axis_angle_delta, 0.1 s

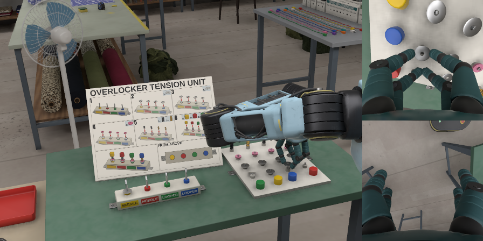R 361 -308 279, 0 0 -100, 0 100 0, 112, tips 19 -66 131, 19 66 131, -19 66 131, -19 -66 131. L 425 212 41, 0 0 -100, 82 57 0, 21, tips 19 18 131, 19 -20 130, -19 -7 130, -19 6 130. Base. Camera -801 492 770, 90 5 -42, 3 -100 -5

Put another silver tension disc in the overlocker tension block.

right position: 0.0 0.0 0.0; rotation: -0.24 -0.97 0.00 0.1
left position: -0.7 2.5 3.3; rotation: 0.02 0.01 -1.00 1.5; gripper: 0.7; thumb: 0.0 -0.3 -0.1; index: 0.0 0.5 -0.2; middle: 0.0 0.5 -0.2; ring: 0.0 -0.5 -0.2
base: 0.0 0.0 0.0
